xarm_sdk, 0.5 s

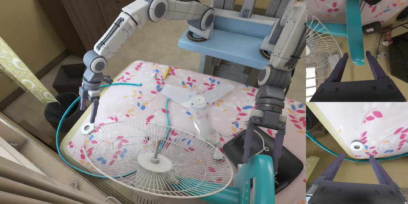R 939 -408 814, 50 -17 -85, 32 95 0, 80. L 857 227 913, 89 19 -41, -20 98 0, 58. Camera 1110 114 1434, -45 -39 -80, -52 85 -12
right.set_servo_cartesian([939.3, -407.8, 814.4, 179.9, 32.0, 161.4])
right.set_gripper_position(850)
left.set_servo_cartesian([857.2, 227.3, 913.3, 180.0, 66.0, -168.3])
left.set_gripper_position(616)

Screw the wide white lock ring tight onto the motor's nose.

right.set_servo_cartesian([939.4, -407.8, 814.3, 179.9, 32.0, 161.4])
left.set_servo_cartesian([873.1, 230.6, 906.6, 179.9, 66.0, -168.2])
left.set_gripper_position(191)
